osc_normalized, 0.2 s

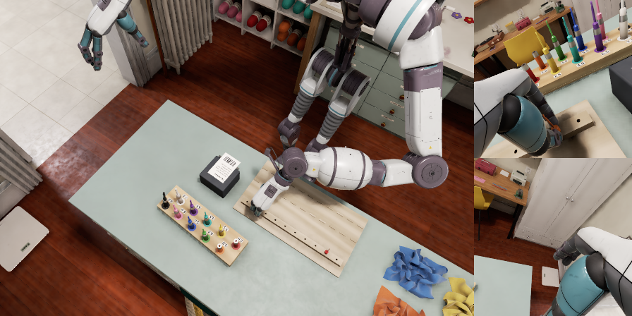R 750 -292 586, -1 0 -100, 98 -20 -1, 119, tips 21 -13 152, 30 130 154, 6 130 155. L 636 162 42, 8 -11 -99, -98 -17 -6, 0, tips 21 -44 153, 24 -72 155, 8 -54 90. Base. Camera 1027 415 1242, -35 -33 -87, -70 72 1

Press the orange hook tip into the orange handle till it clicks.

[0.000, 0.000, 0.000, 0.000, 0.000, 0.000, -1.00, 0.000, 0.000, 0.000, 0.000, 0.000, 0.000, 0.000, 0.000, 0.000, 0.000, 0.000, 0.005, 0.000, 0.000, 0.000, 1.00, 0.003, -0.016, -0.006, 0.003, 0.017, -0.007, 0.000, -0.004, -0.017, 0.000, 0.000, 0.000]
